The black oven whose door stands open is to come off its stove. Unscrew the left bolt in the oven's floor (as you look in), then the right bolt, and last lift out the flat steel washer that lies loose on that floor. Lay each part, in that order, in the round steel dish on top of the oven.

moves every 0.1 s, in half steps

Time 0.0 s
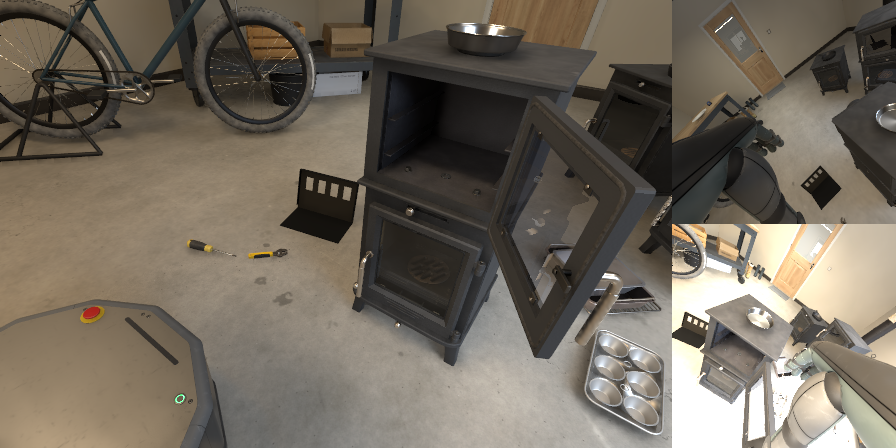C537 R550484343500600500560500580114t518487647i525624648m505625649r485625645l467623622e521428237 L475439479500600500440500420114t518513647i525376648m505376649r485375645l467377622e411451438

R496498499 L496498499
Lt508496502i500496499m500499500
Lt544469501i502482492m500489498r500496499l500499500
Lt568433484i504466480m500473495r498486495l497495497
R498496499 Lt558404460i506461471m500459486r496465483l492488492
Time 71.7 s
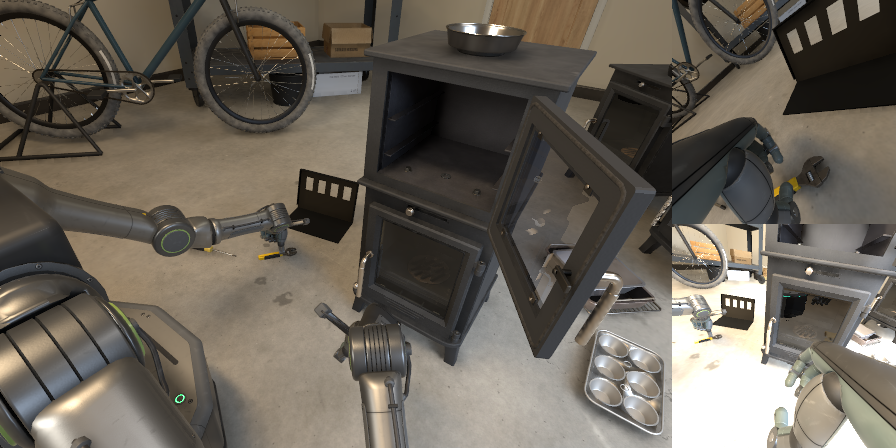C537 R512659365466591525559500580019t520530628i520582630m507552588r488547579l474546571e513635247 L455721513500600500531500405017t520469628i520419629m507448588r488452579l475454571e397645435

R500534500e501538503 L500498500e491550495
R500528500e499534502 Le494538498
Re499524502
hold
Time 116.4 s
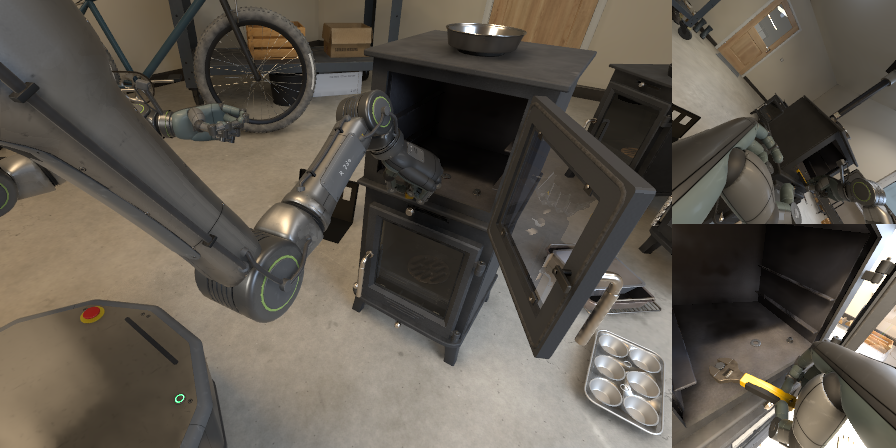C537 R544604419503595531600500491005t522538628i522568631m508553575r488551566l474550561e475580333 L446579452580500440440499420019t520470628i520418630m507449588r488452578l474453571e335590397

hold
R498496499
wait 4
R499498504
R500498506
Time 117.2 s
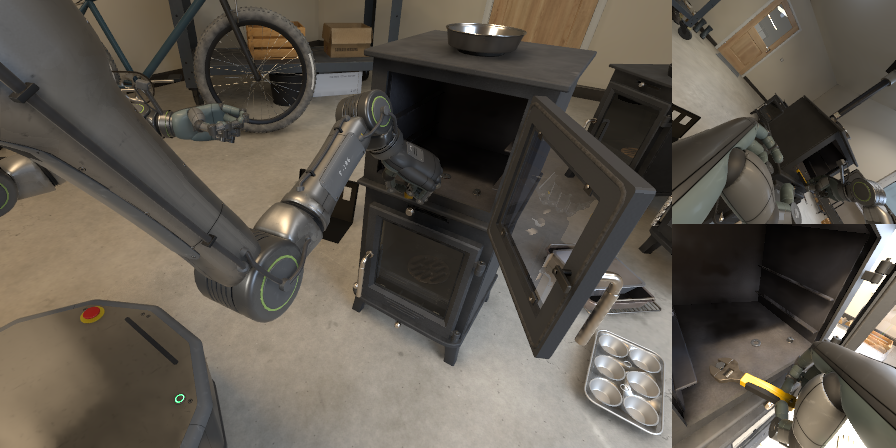C537 R544604419503595531600500491005t522538628i522568631m508553575r488551566l474550561e474580333 L446579452580500440440499420019t520470628i520418630m507449588r488452578l474453571e335590397

hold
hold
hold
R508496501500492500500
R515496501500484500500
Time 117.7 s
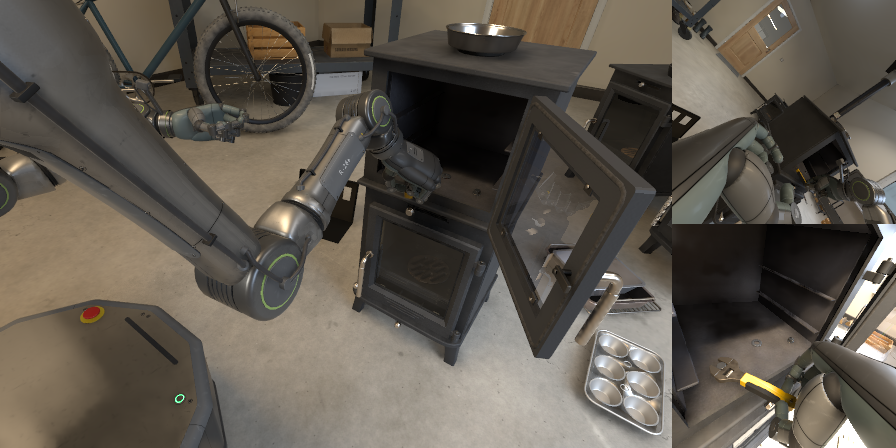C537 R544604420503595531600500491005t522538628i522568631m508553575r488551566l474550561e475580334 L446579452580500440440499420019t520470628i520418630m507449588r488452578l474453571e335590397

R523498500500478500500
R525498501502474501500i505476482
R527496502502474501500
R525496501502476501500
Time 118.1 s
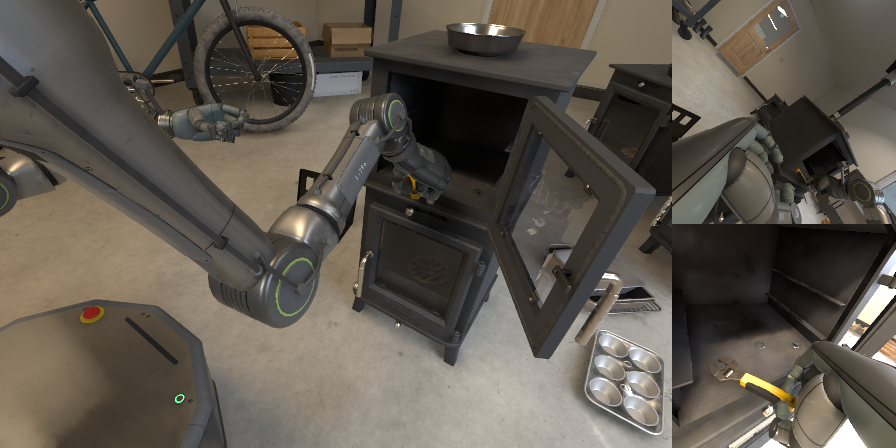C537 R547604419498595531600500504005t522538628i522568630m508553575r488551566l474550561e480579330 L446579452580500440440499420019t520470628i520418630m507449588r488452578l474453571e335590397

R518496503500482500500
hold
hold
hold
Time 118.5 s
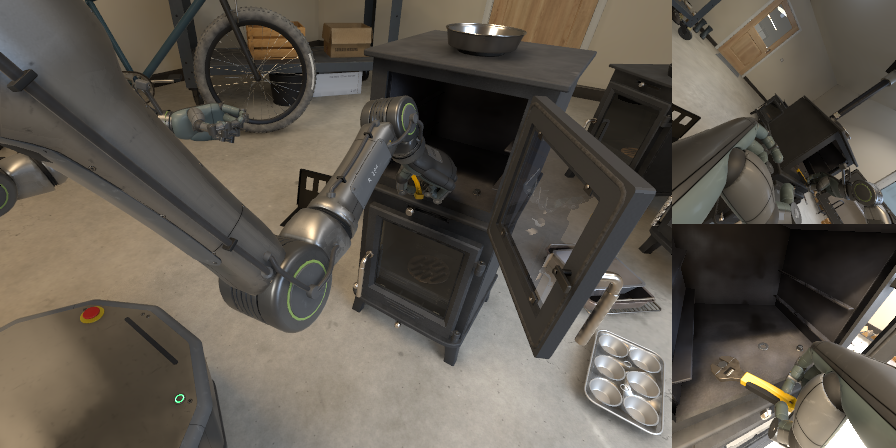C537 R549604419496595531599501512006t522537628i522568630m508553575r488551566l474550561e484578328 L446579452580500440440499420019t520470628i520418630m507449588r488452578l474453571e334590397

hold
R512496502501492498500
R520496503501484498500
R528496504501478498500
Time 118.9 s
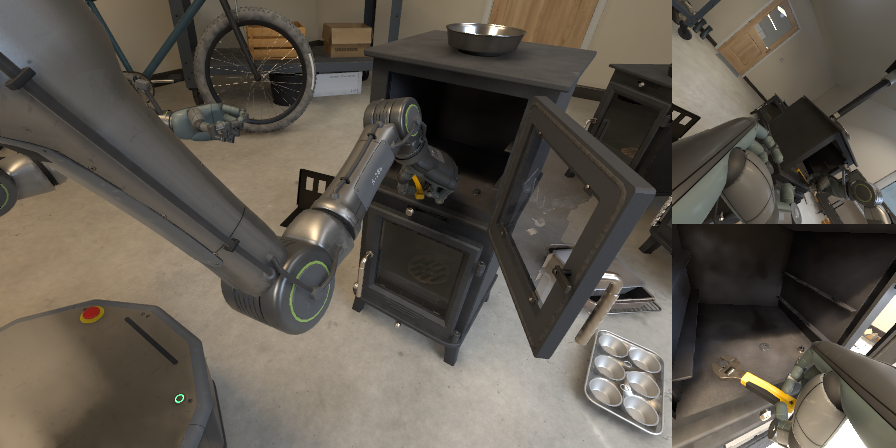C537 R550604420495595531599500516006t523536629i522567630m508553575r488551566l474550561e484578327 L446579452580500440440499420019t520470628i520418630m507449588r488452578l474453571e335590397

R532496506500476500500t501526485i505478484
R530496505
hold
hold
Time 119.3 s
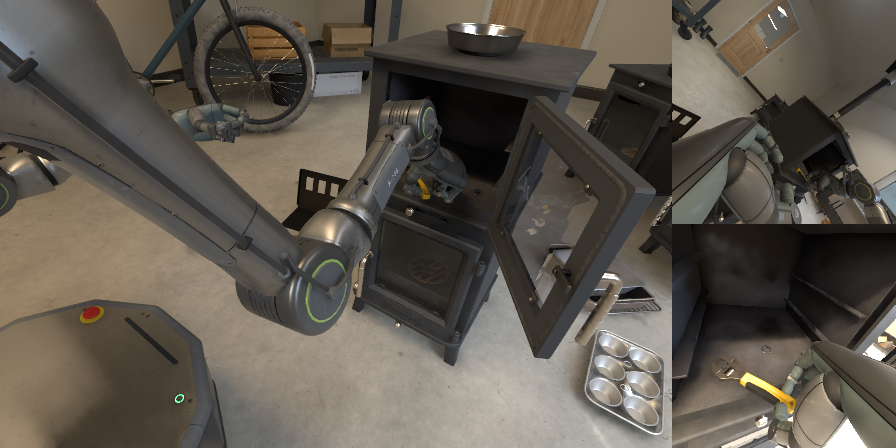C537 R553604420492595530597501525006t522536629i522566630m508553575r488551566l474550561e489576325 L446579452580500440440499420019t520470628i520418630m507449588r488452578l474453571e335590397

hold
hold
R506496502
R509496504500494500500
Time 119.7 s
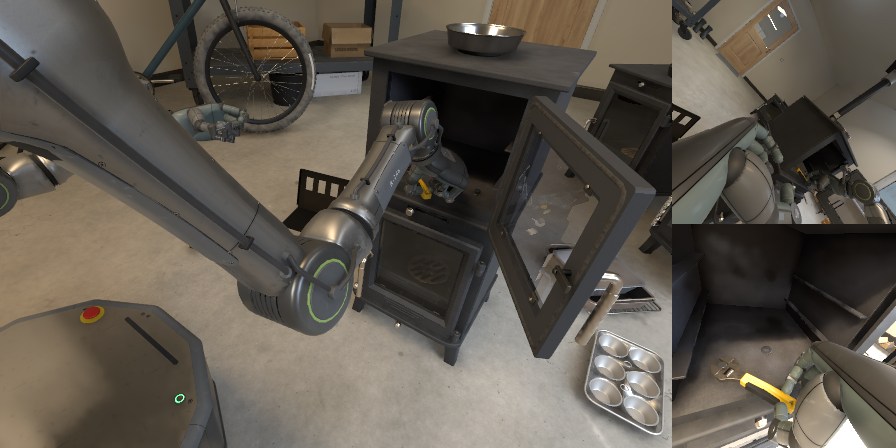C537 R553604420492595530597501525006t522536629i522566630m508553575r488551566l474550561e490576325 L446579452580500440440499420019t520470628i520418630m507449588r488452578l474453571e335590397

R516496504500488500500
R521496506500482500500
R525496507500480500500
R523496507501482498500
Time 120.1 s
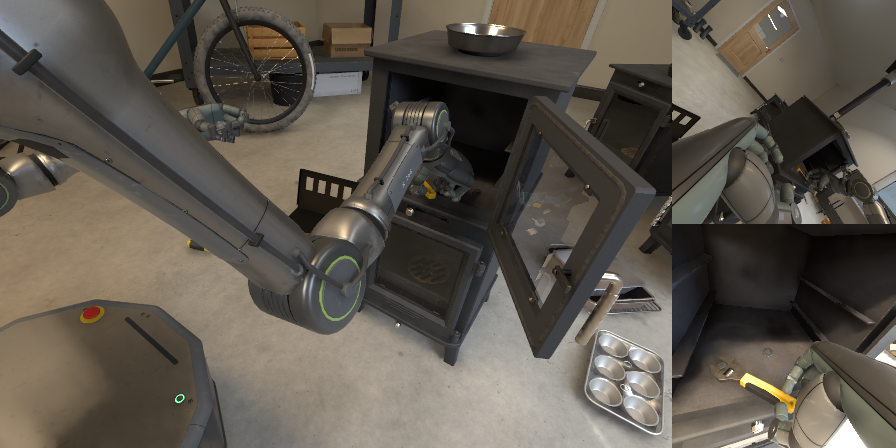C537 R556604421489595529594500534006t522536629i522567630m508553575r488551566l474550561e493574324 L446579452580500440440499420019t520470628i520418630m507449588r488452578l474453571e335590397

hold
hold
hold
hold
hold
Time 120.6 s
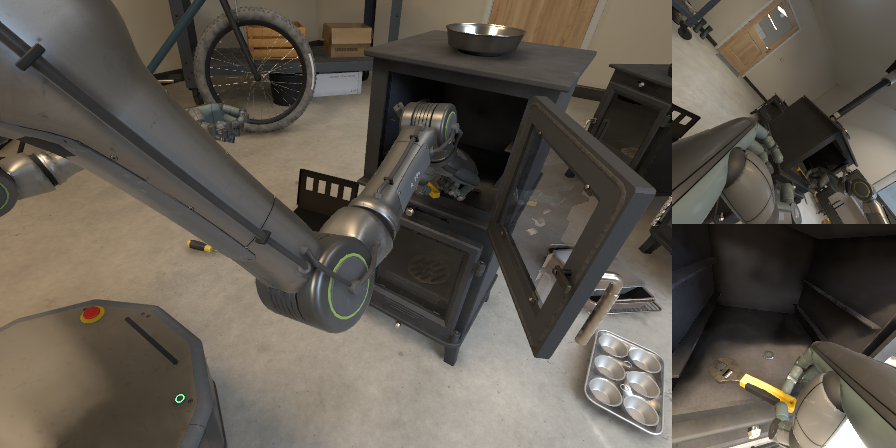C537 R557604421489595529593500537006t522537629i522567630m508553575r488551566l474550561e495573323 L446579452580500440440499420019t520470628i520418630m507449588r488452578l474453571e335590397

R506498502499494502500
R511498504499488502500
R515496506500484500500
R514496508500482500500
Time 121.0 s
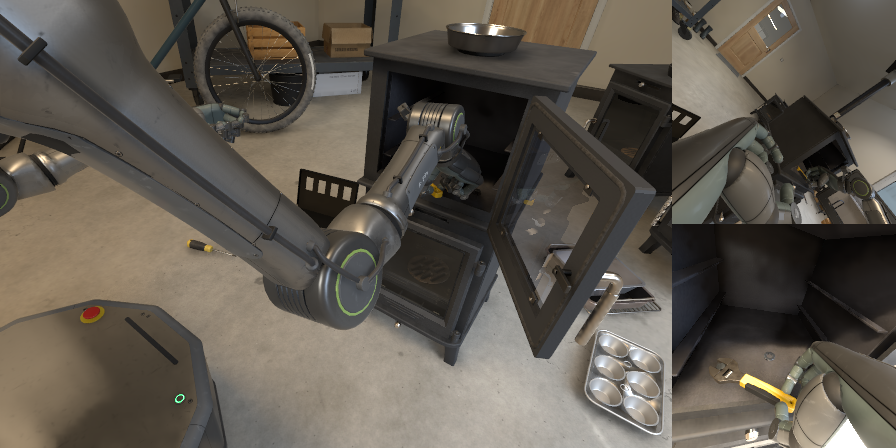C537 R559604422487595529590500543006t522537629i522567630m508553575r488551566l474550561e497571323 L446579452580500440440499420019t520470628i520418630m507449588r488452578l474453571e335590397

R511496504
hold
hold
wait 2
R500498500t501514494i502487493
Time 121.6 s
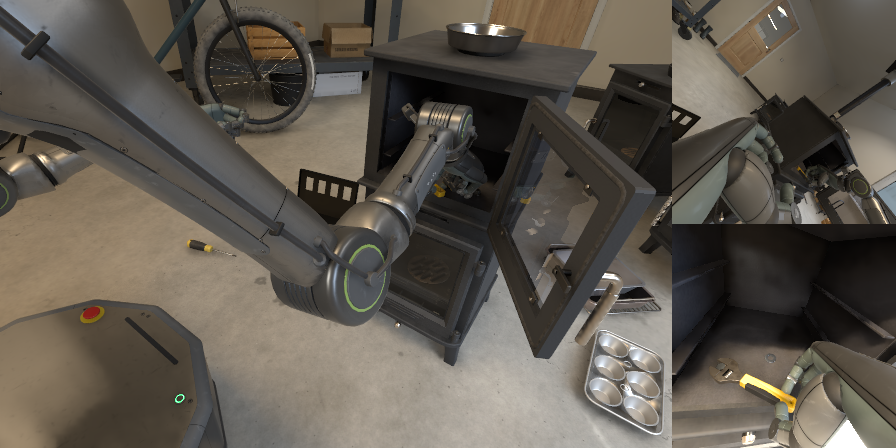C537 R560604422485595528588500547006t522537629i522567630m508553575r488551566l474550561e499570323 L446579452580500440440499420019t520470628i520418630m507449588r488452578l474453571e335590397

Rt501500500i500499500
Rt500499500i500501500
Rt500499500
Rt500499499i500501499
Rt500499499
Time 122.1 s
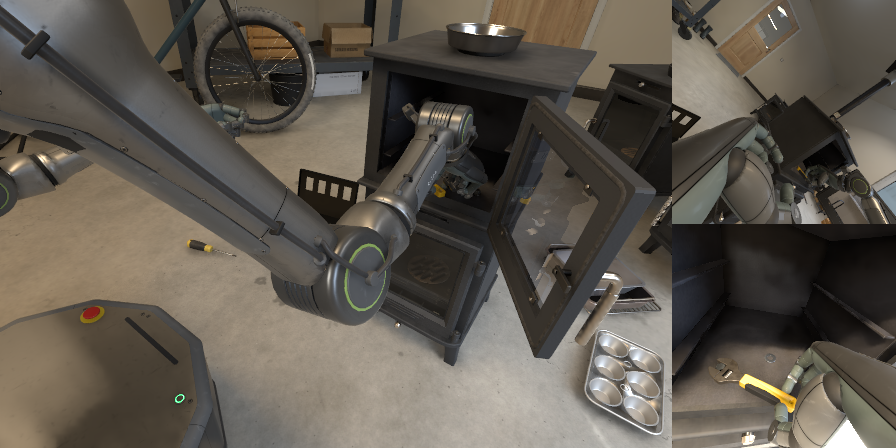C537 R560604422485595528589500547009t522535629i522569630m508553575r488551566l474550561e500570323 L446579452580500440440499420019t520470628i520418630m507449588r488452578l474453571e335590397

Rt500495499i500505499m500500501r500500501
Rt499492501i499511499m500499506r500499502l500500503
Rt498491501i499512500m500499507r500497507l501498506
Rt499497500i499508500m500500507r500498504l501497507
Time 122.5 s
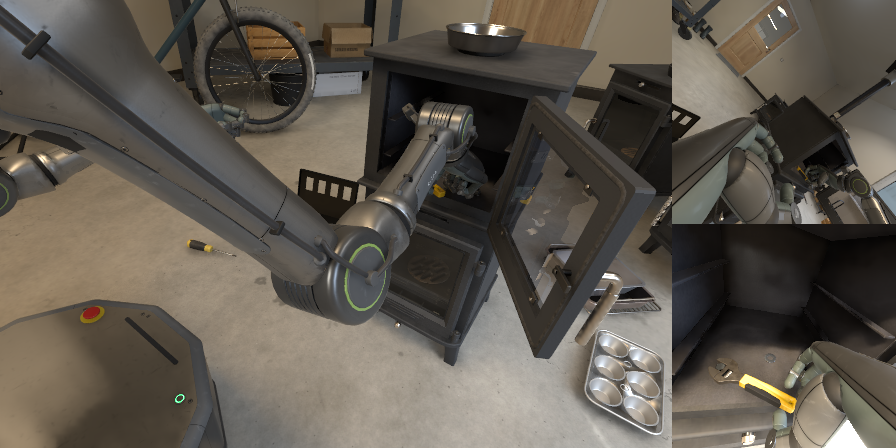C537 R560604422485595528589500546023t520526629i521581630m508552581r488549571l474548565e500570324 L446579452580500440440499420019t520470628i520418630m507449588r488452578l474453571e335590397

Rt499501499m500500507r500498507l501498505
Rt500504499m500499506r500499506
Rl500500502
hold
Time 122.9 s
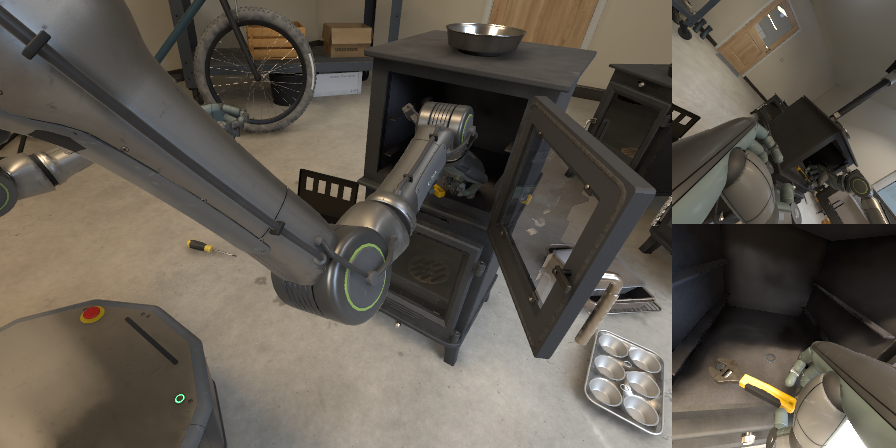C537 R560604422485595528589500546020t520529628i520582630m508551588r488548578l474547570e500570324 L446579452580500440440499420019t520470628i520418630m507449588r488452578l474453571e335590397

Rr500500501l501500502
hold
Rl501499501
hold
R497496503
R491496514506502502500
R483496528509506504500
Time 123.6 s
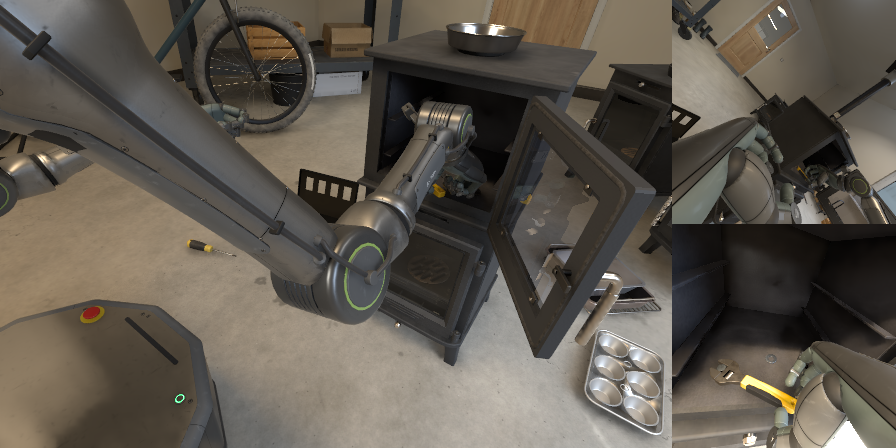C537 R559604423485595529589500546019t520530628i520582630m508551588r488547579l475546571e499570324 L446579452580500440440499420019t520470628i520418630m507449588r488452578l474453571e335590397

R477496538514508508500
R475496544514508508500
R477494545515508506500
R478494541513506505500
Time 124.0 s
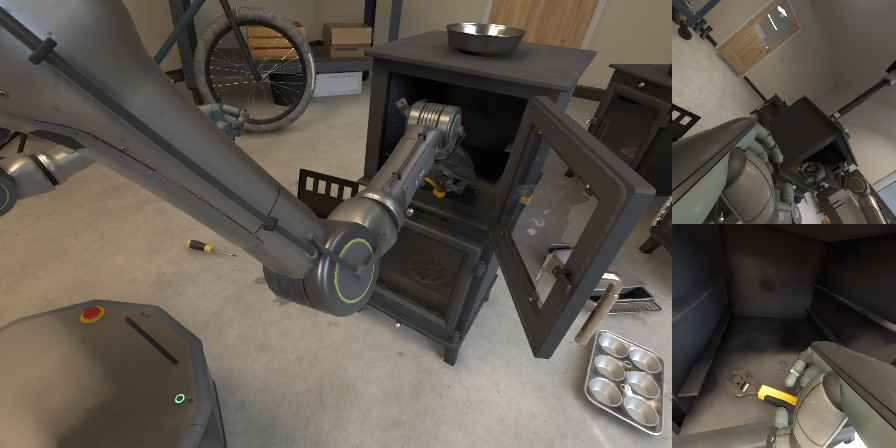C537 R556603431483591537591500542019t520530628i520582630m508551588r488547579l475546571e497571327 L446579452580500440440499420019t520470628i520418630m507449588r488452578l474453571e335590397

R483496528509506504500
hold
hold
R497498501502500501500
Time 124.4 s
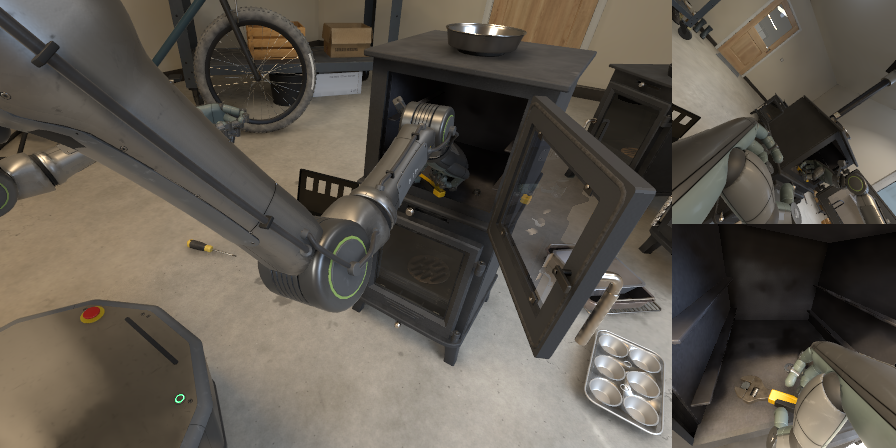C537 R554603433482590540592500540019t520530628i520582630m508551588r488547579l475546571e495571329 L446579452580500440440499420019t520470628i520418630m507449588r488452578l474453571e335590397

R498498499
hold
hold
R498500499
R498504499
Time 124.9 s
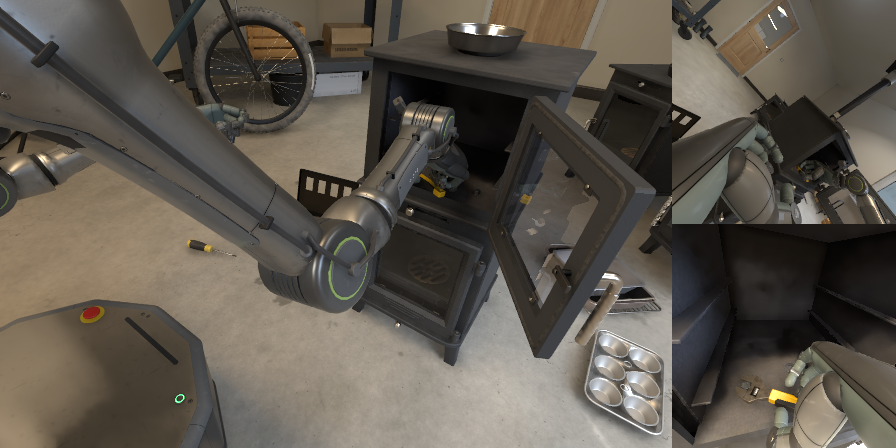C537 R554603433482590540591500540019t520530628i520582630m508551588r488547579l475546571e495571329 L446579452580500440440499420019t520470628i520418630m507449588r488452578l474453571e335590397

R498510499
R500512500
R500512500
R498496499
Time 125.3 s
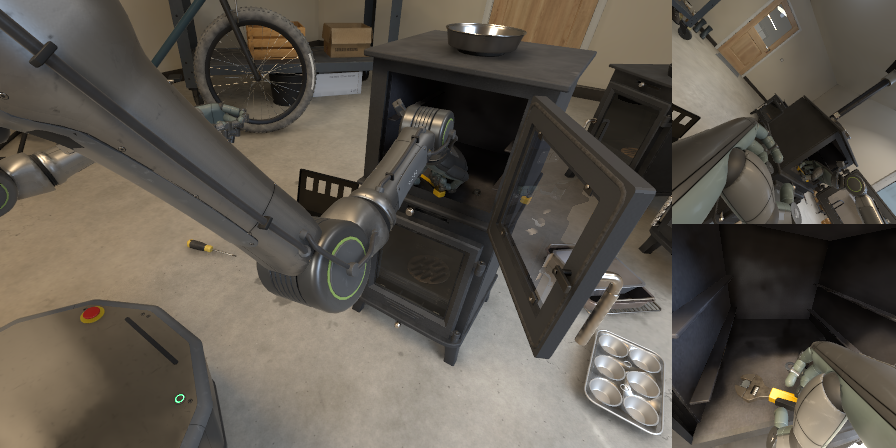C537 R554604434482590540591500541019t520530628i520582630m508551588r488547577l475546571e495571329 L446579452580500440440499420019t520470628i520418630m507449588r488452578l474453571e335590397

hold
Rr500501502
hold
hold
hold
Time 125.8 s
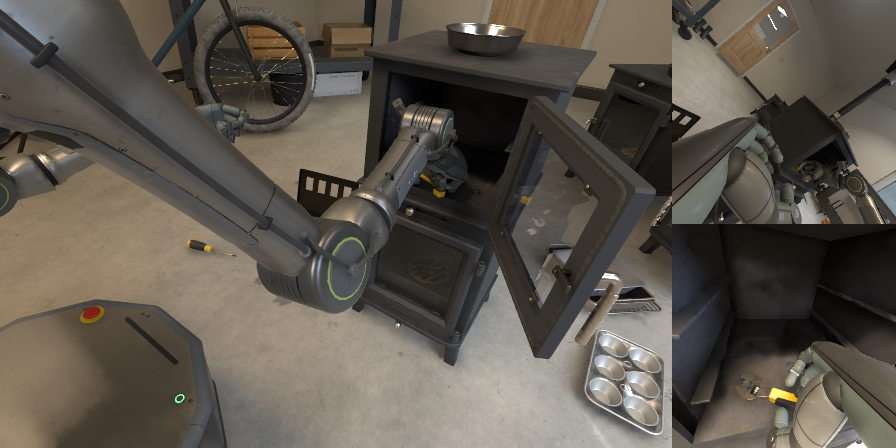C537 R554604433482590540591500540019t520530628i520582630m508551588r488548579l475546571e495571329 L446579452580500440440499420019t520470628i520418630m507449588r488452578l474453571e335590397

R500498500t500502500i500497500
Rt500505500i500495500
Ri500495500
Ri500495500
Ri500495500
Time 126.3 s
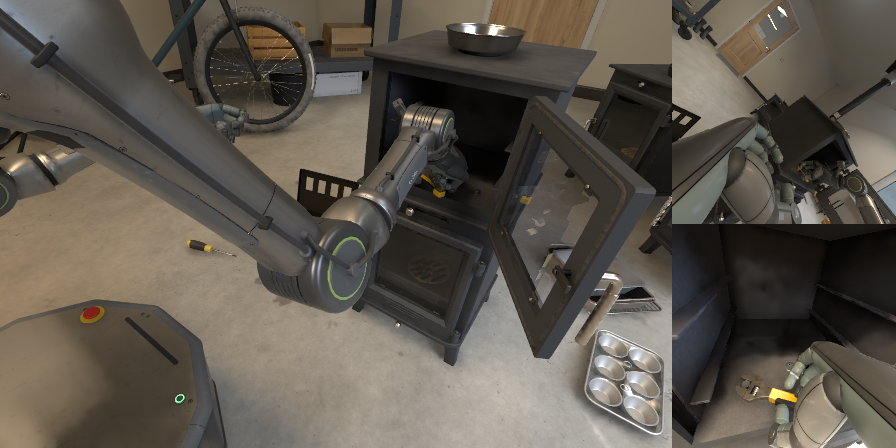C537 R554604434482590540591500540012t520534628i521577630m508551588r488548579l475546571e495571329 L446579452580500440440499420019t520470628i520418630m507449588r488452578l474453571e335590397

Rt500501500i500495500r500499500
Rt501502500i501495500
Rt501503500i501495500
Rt500504500i501495500
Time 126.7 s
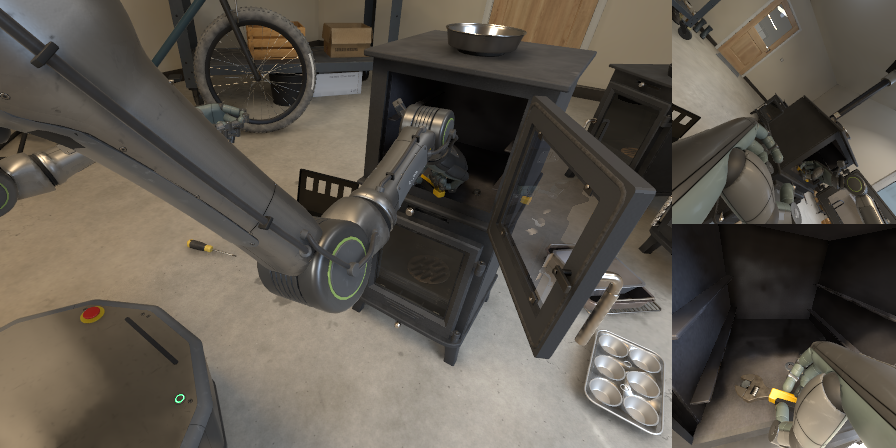C537 R554604434482590540591500540007t521536628i522571630m508551588r488547579l475546571e495571329 L446579452580500440440499420019t520470628i520418630m507449588r488452578l474453571e335590397

Rt500499500i501495500
Rt501505498i501494497r500501499l500501499
Rt501515492i502487491m500500497r500500497l500501497
R498498499t502523488i503481487m500500496r500500496l501500497
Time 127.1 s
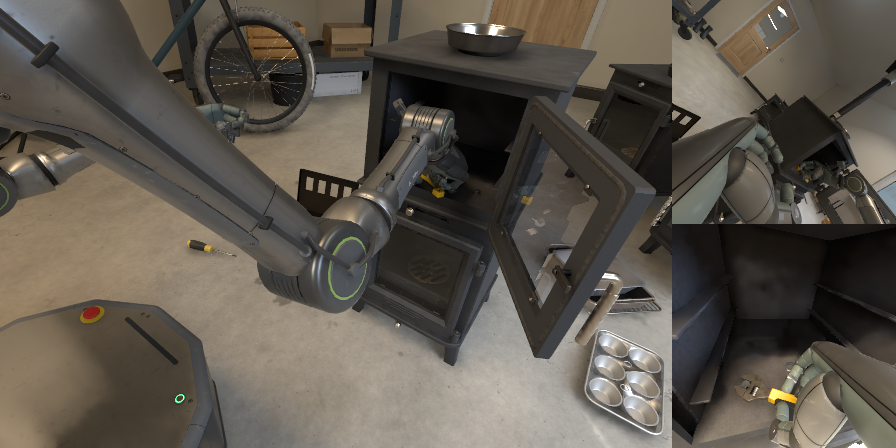C537 R554604434482590540591500540005t521537628i522568630m508551587r488548578l475547570e495571329 L446579452580500440440499420019t520470628i520418630m507449588r488452578l474453571e335590397

Rt502518491i504484490m500500496l501501497
Rt501513494i502488493m500500496r500500496l501501497
R498500499t501511495i502490494m500500496l501501497
Rt501510495m500500496r500500497l500500497
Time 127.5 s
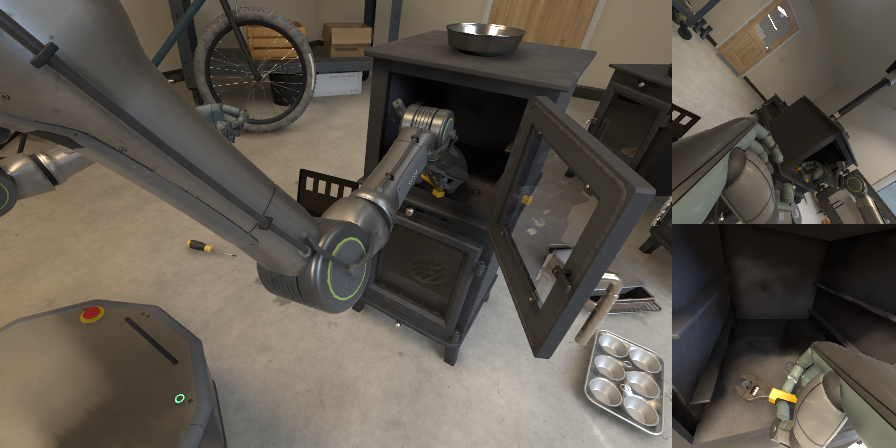C537 R554604434482590540591500540004t521538628i522568630m508552581r488548573l475548566e495571329 L446579452580500440440499420019t520470628i520418630m507449588r488452578l474453571e335590397

Rm500500496r500501497l500500497
Rm500500496r500501497
Rr500501497l500501497
Rt501513494i503488493m500501498r500501497
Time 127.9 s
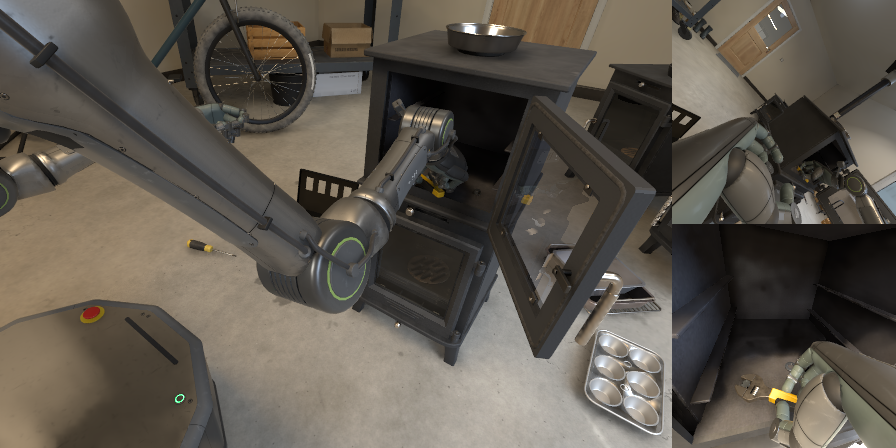C537 R554604434482590540591500540005t521537627i522568630m508552576r489548569l475548562e495571329 L446579452580500440440499420019t520470628i520418630m507449588r488452578l474453571e335590397

Rt501516493i503485491
Rt501518491i503483489m500502499r499502499l500501499
R500496500t501520490i501481488m500501499r499502499
Rt502522488i502479485
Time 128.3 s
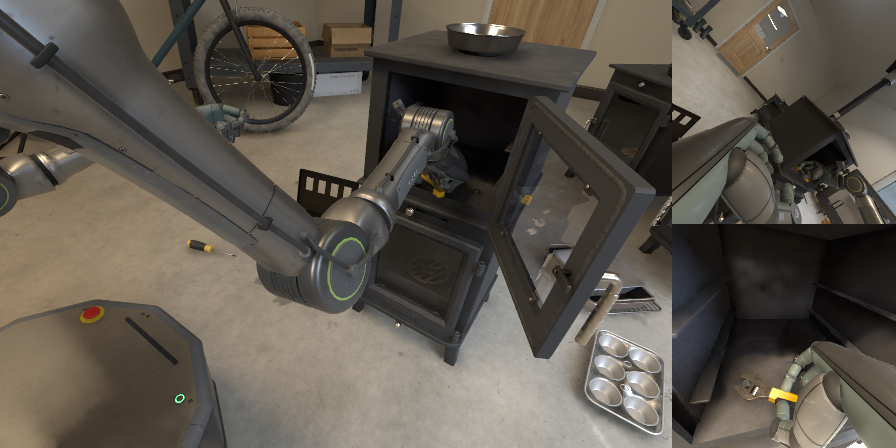C537 R554604434482590540592500540005t521538627i523568630m508553575r488550567l474549561e495571329 L446579452580500440440499420019t520470628i520418630m507449588r488452578l474453571e335590397

R499498497t503520490i503481487r500501499
Rt502516492i502484490m500501498r500501498l500501499
R501500498t502515493i503485491m500501499
Rt502517492i503484490r500501499
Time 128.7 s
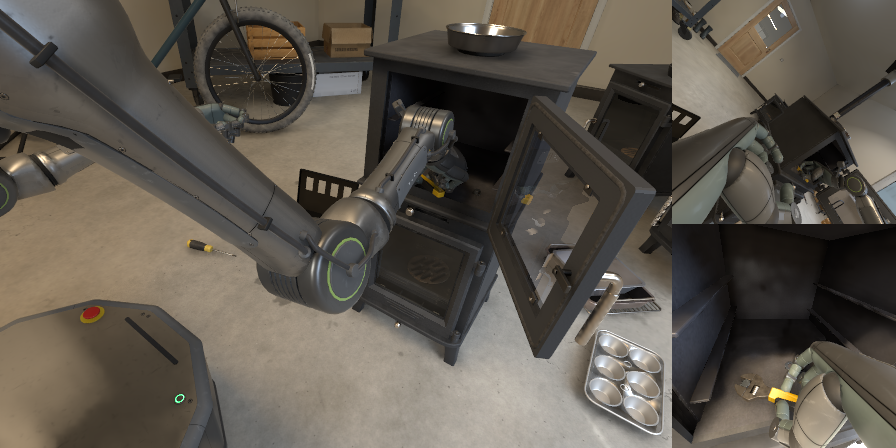C537 R554604433482590540591500540005t522538628i525568630m508554573r488551566l474550560e495571329 L446579452580500440440499420019t520470628i520418630m507449588r488452578l474453571e335590397

Rt501515493i500485491
Rt501517491i500483489l501499501
R499500497t503520489i504481487r500500501
Rt504523488i505479485m500499501
hold
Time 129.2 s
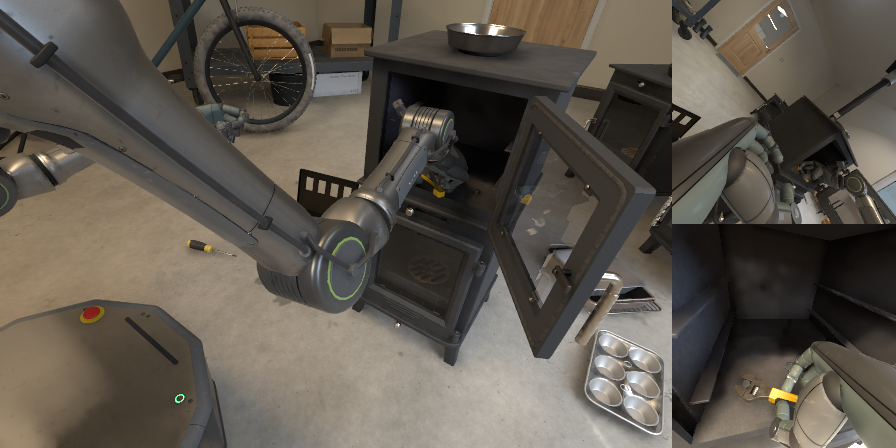C537 R554604434482590540591500541005t521538628i522568630m508554574r488552567l474550560e495571329 L446579452580500440440499420019t520470628i520418630m507449588r488452578l474453571e335590397

hold
R498490499
R498484499
R500474500
R500470500
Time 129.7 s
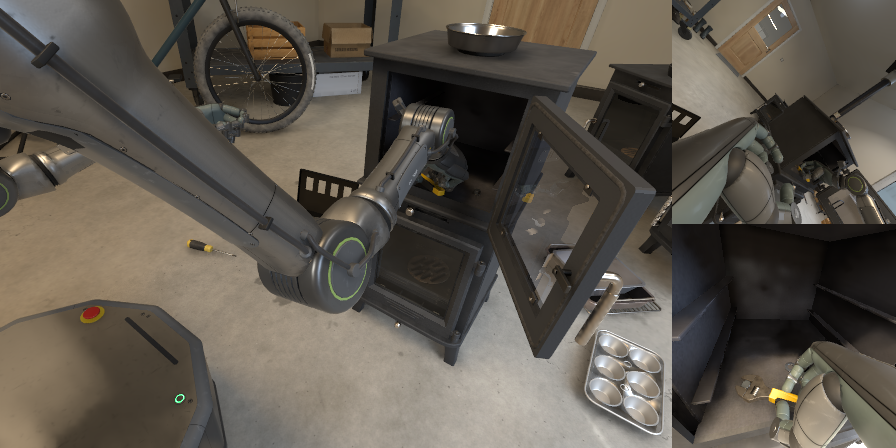C537 R554603433482590540591500541005t521538628i522568630m508553575r488552567l474550560e495571329 L446579452580500440440499420019t520470628i520418630m507449588r488452578l474453571e335590397

R500474500
hold
Rt502521488i505480486
Rt501517491i504484489m500501499r499500499l500501499
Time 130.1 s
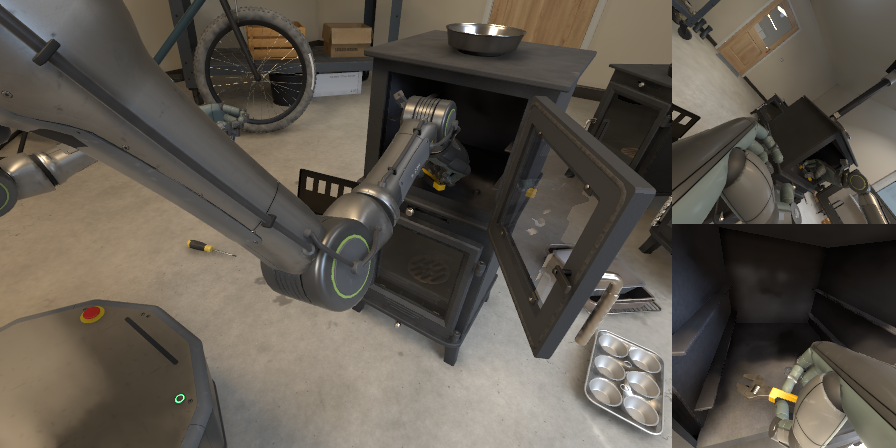C537 R554600433482590540591500540005t522538628i522568630m508553575r488552567l474550560e496571329 L446579452580500440440499420019t520470628i520418630m507449588r488452578l474453571e335590397

Rt500512494i502488492m500501498r499501498
Rt500510496i502490494
R498496495500506500500m500499500
R499496487500516500500m500500501r500500501l501499501
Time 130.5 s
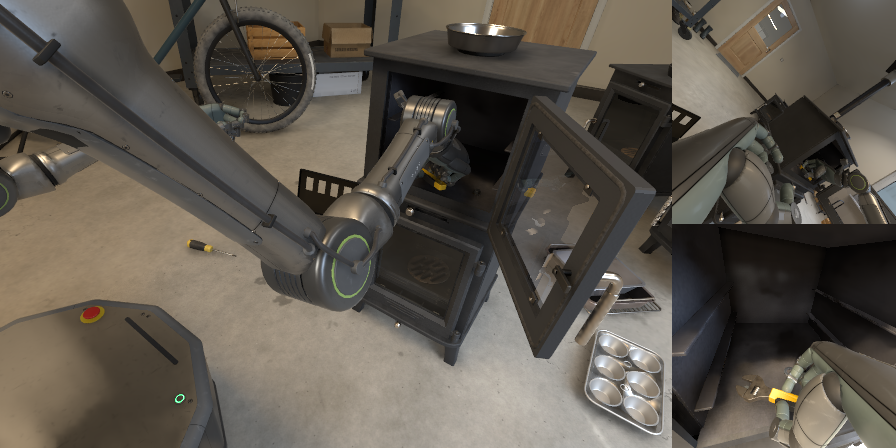C537 R554600433482590540592500540005t521538628i522568630m508554573r488552565l473551559e496571329 L446579452580500440440499420019t520470628i520418630m507449588r488452578l474453571e335590397

R500496478500526500500
R500498472500534500500
R501496470500538500500t501511495i503489493m500500501
R499496470498540499500t501513493i503486491
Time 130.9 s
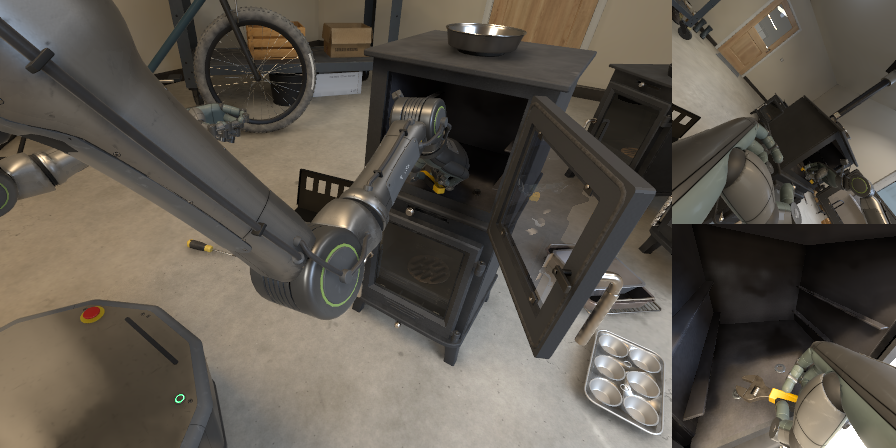C537 R555600430489590543597500525006t521538628i522568630m508554574r488552566l474550560e492573328 L446579452580500440440499420019t520470628i520418630m507449588r488452578l474453571e335590397

R499496470499540497500t501516492i503484490
R499496470498540499500t502518491i503482488
R501498470500542500500t502521489i504480486
R501496470500542500500t503523488i505478485
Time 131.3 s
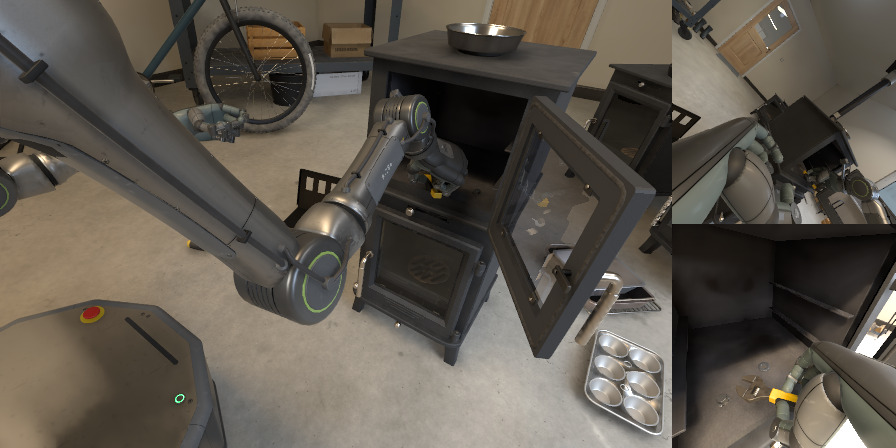C537 R555600425499590544600500503005t521538628i522568630m508554575r488552566l474550560e487576329 L446579452580500440440499420019t520470628i520418630m507449588r488452578l474453571e335590397

R500498472500542500500
R501498475498540499500
R500498477498540499500
R499498480498542499500
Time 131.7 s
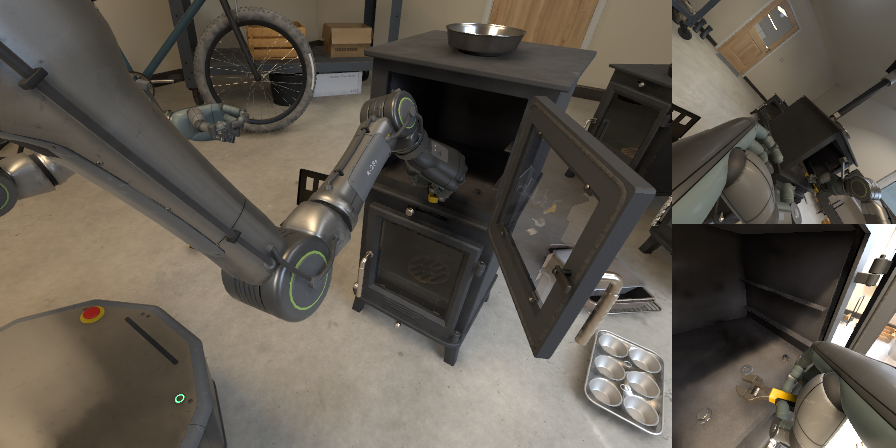C537 R556600421508590543598500480005t521538628i522568630m508554575r488552566l474550560e483577331 L446579452580500440440499420019t520470628i520418630m507449588r488452578l474453571e335590397

R501498481500542500500
R500498483500542500500
R502498484500540500500
R502498484498540499500
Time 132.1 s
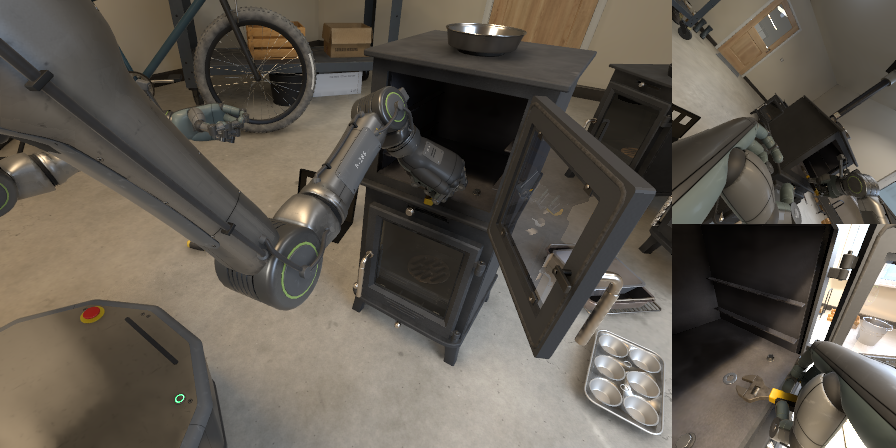C537 R557600418518590540591501459005t521538628i522568630m508554575r488552566l474550560e480577336 L446579452580500440440499420019t520470628i520418630m507449588r488452578l474453571e335590397

R500498483498540499500
R500498483498542499500
R501498485498540499500
R502498488500538500500
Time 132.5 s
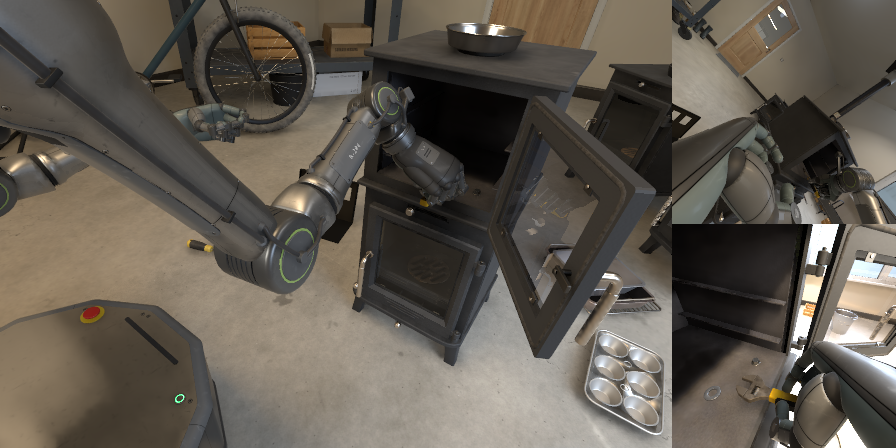C537 R558600415526590535580500440005t521538628i522568630m508554575r488552566l474550560e479575341 L446579452580500440440499420019t520470628i520418630m507449588r488452578l474453571e335590397

R502498490500534500500
R501498492500532500500
R502498494500530500500
R502500494498530499500
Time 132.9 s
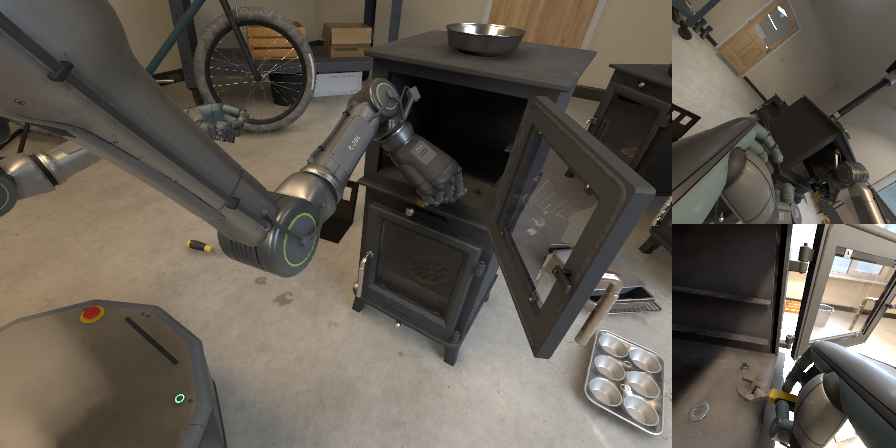C537 R558601413532590530567500426005t521538628i522568630m508554575r488552566l474550560e480573346 L446579452580500440440499420019t520470628i520418630m507449588r488452578l474453571e335590397

R502498494498530499500
R502498494500530500500
R502498494500530500500
R501498496500526500500
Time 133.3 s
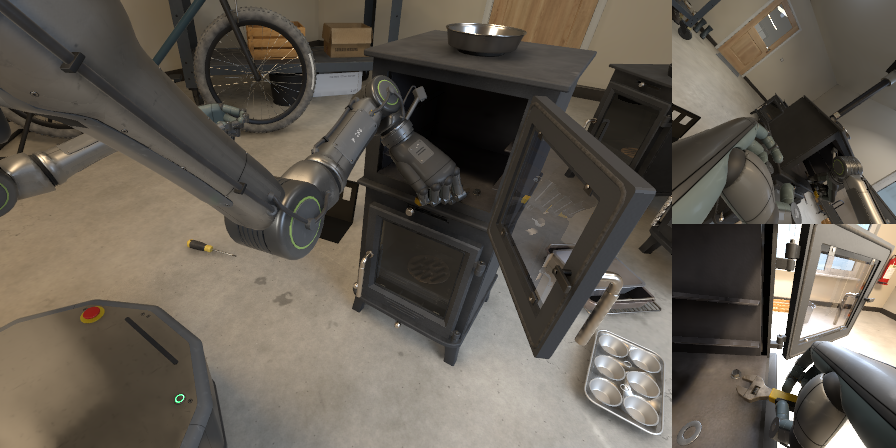C537 R559601412537590524554500416005t521538628i522568630m508554575r488552566l474550560e481570350 L446579452580500440440499420019t520470628i520418630m507449588r488452578l474453571e335590397

R501498496500520500500
R501496498500512500500
hold
R499496497
